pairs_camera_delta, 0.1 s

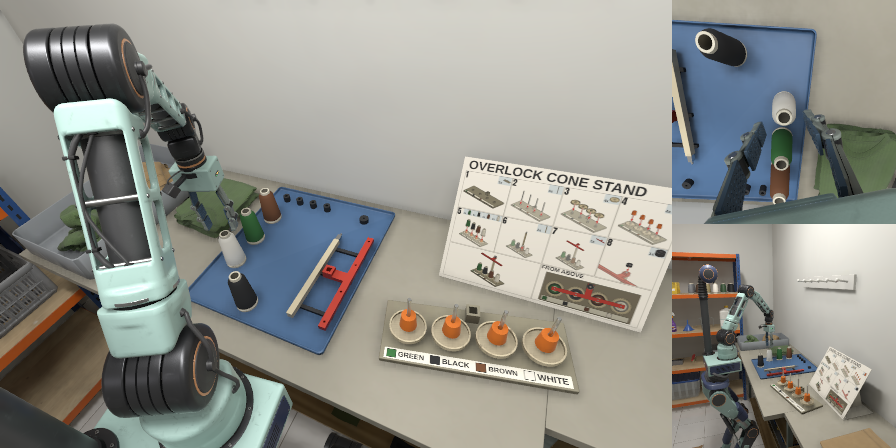R -299 -5 934, 11 72 68, -99 -1 17, 60. Base. Camera 757, -11 -72 -68

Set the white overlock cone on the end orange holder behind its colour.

position x=+1 y=+8 z=+8 | base forward=+0 left=+0 turn_left=+0.0
